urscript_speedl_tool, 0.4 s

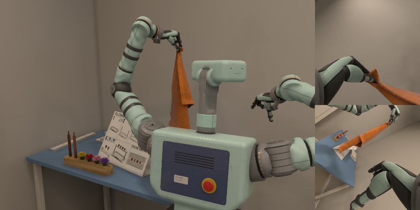R 407 329 1320, 5 89 46, -54 -36 76, 60, tips 13 -11 103, 13 88 104, 5 36 63. L 93 78 1524, 42 82 38, -77 55 -32, 0, tips 13 -35 106, 13 -48 107, 5 -38 52. Base. Camera 746, -1 21 98, 100 2 0

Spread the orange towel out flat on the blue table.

speedl(in_tool([0.005, 0.005, -0.002, 0.00, 0.00, 0.00]), a=5) # right
rq_move(65) # right
set_thumb([0.000, 0.000, 0.000]) # right
set_index([0.000, 0.000, 0.000]) # right
set_middle([0.000, 0.000, 0.000]) # right
speedl(in_tool([-0.004, 0.006, -0.003, 0.00, 0.00, 0.00]), a=5) # left
rq_move(255) # left
set_thumb([0.000, 0.000, 0.000]) # left
set_index([0.000, 0.000, 0.000]) # left
set_middle([0.000, 0.000, 0.000]) # left
set_base([0.019, -0.023, 0.051])
